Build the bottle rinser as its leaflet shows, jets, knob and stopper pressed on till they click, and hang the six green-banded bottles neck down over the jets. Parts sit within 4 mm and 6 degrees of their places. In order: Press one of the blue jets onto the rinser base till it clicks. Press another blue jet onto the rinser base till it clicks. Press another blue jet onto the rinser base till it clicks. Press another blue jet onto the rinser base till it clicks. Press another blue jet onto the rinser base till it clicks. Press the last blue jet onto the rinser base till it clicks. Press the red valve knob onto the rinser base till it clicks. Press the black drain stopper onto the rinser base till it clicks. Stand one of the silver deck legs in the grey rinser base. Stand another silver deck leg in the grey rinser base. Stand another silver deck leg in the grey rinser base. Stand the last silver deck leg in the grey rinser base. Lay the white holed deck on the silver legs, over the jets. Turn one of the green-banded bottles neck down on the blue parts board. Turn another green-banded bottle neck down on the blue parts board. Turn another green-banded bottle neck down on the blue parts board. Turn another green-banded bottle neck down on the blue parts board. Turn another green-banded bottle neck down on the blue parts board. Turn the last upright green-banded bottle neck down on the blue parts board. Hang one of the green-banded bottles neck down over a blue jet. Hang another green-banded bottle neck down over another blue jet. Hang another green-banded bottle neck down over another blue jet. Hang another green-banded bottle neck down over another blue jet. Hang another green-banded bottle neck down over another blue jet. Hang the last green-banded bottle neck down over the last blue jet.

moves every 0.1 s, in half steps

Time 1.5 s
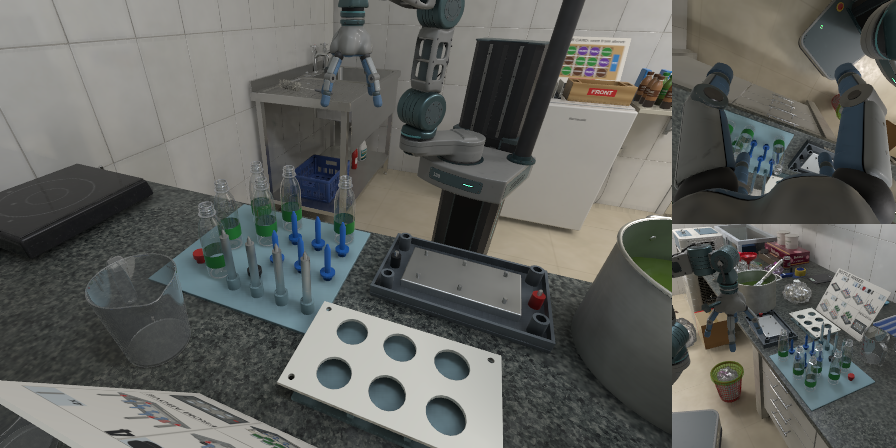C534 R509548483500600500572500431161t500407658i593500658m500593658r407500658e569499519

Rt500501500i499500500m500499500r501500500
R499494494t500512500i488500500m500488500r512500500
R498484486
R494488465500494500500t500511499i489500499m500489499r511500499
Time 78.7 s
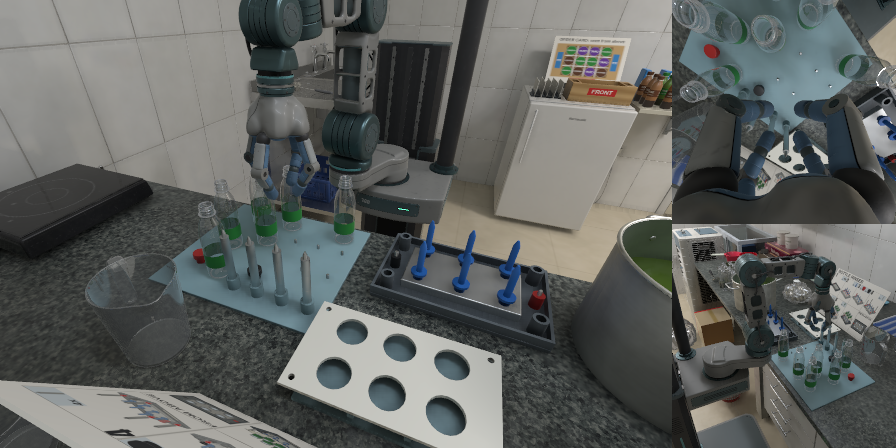C534 R471569391499600495593499464044t500469658i532500657m500532657r468500657e511499457

R362500507499442506500
R360502509499446506500
R360502507504452503500
R360504507512460497500
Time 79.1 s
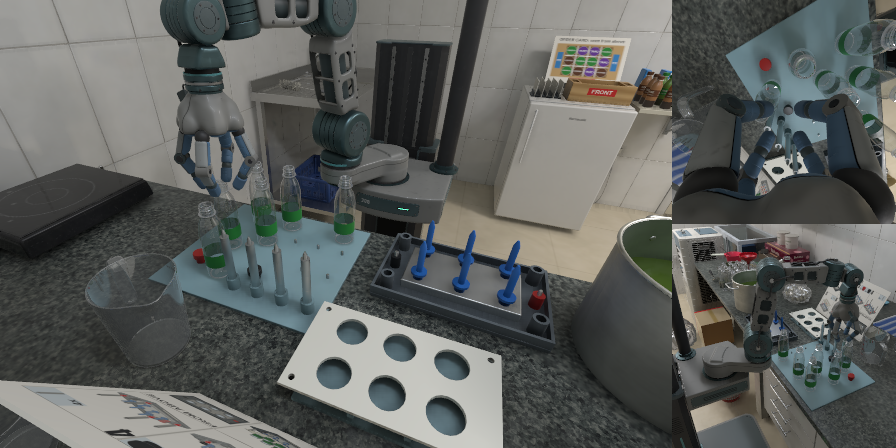C534 R442569394499600497600501501044t500469658i532500657m500532657r468500657e494500450

R379534503511470495500
R410578503505482495500
R448604502497490494500
R480612500489496489500
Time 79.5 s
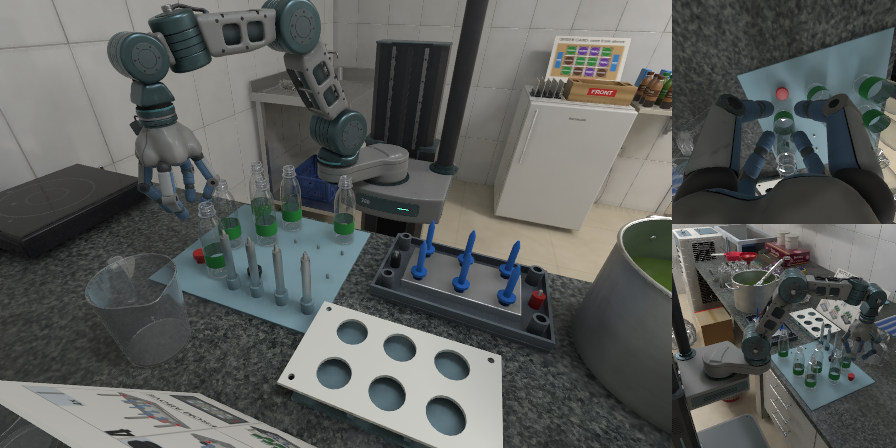C534 R425585395505600500599495514044t500468658i532500657m500532657r468500657e476508442

R496602499487500490500
R502584498487502492500
R506562497489502493500
R504540500
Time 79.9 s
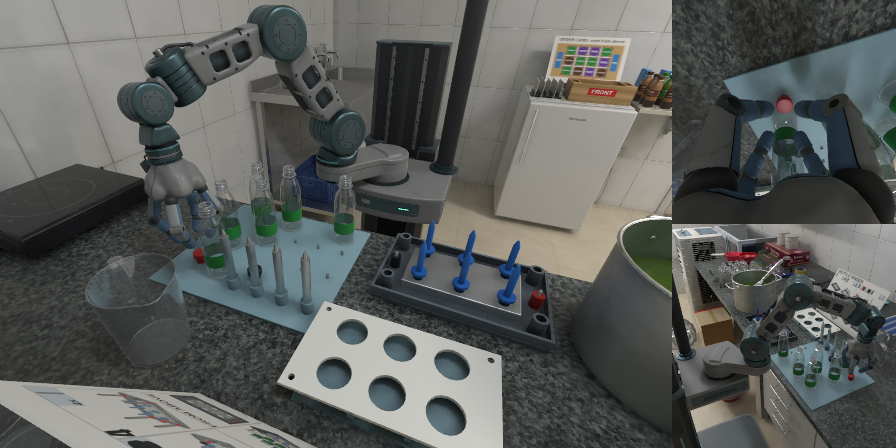C534 R425601395512599492599489513044t500468658i532500657m500532657r468500657e469511443

R502522500496500499500
R502512498496500499500
R500506498
hold
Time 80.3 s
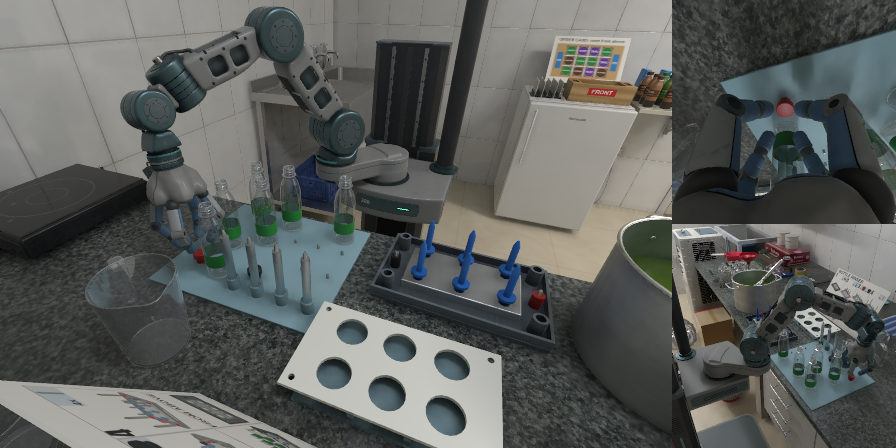C534 R425603395513599491598489513044t500468658i532500657m500532657r468500657e468512443

hold
hold
hold
R502510502
R504522501
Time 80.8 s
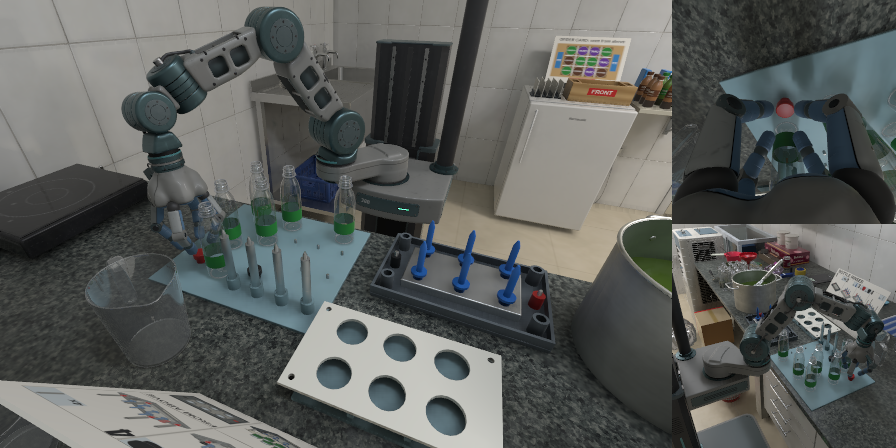C534 R425605395513599490598489514044t500468658i532500657m500532657r468500657e468512443

R504534501
R502538502
R502532502
R500524500t500506500i494500500m500494500r506500500
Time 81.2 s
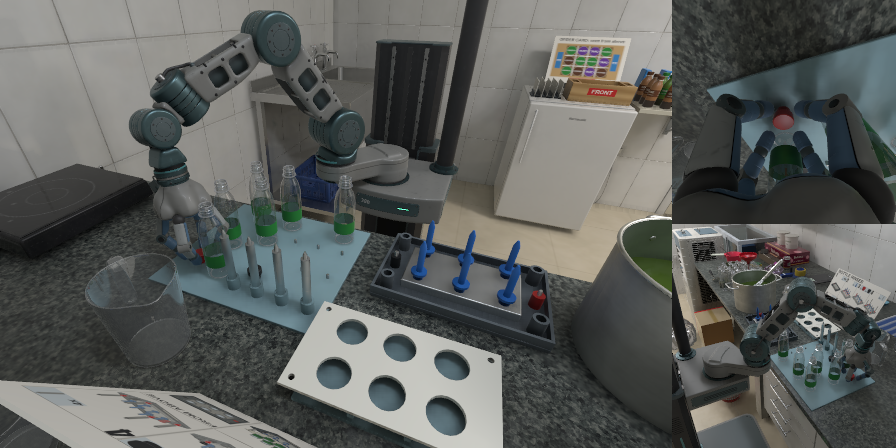C534 R426612395513599491598488514044t500469658i532500657m500532657r468500657e466513442

R500512500t500512500i488500500m500488500r512500500
Rt500512500i488500500r512500500
Rt500511500i488500500m500488500r512500500
Rt500506497i491500496m500491496r509500496
